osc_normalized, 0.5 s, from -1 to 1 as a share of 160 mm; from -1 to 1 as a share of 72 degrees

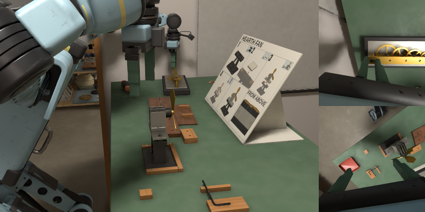R 345 -342 255, 0 0 -100, 34 94 0, 110. L 565 534 89, 1 0 -100, -33 -94 0, 18. Base. Camera 295 -996 440, 12 93 -34, 99 -13 -2

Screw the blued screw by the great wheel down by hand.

[0.000, 0.000, 0.000, 0.000, 0.000, 0.000, -1.00, 0.000, 0.000, 0.000, -0.001, 0.000, 0.003, 1.00, 0.000, 0.000, 0.000]
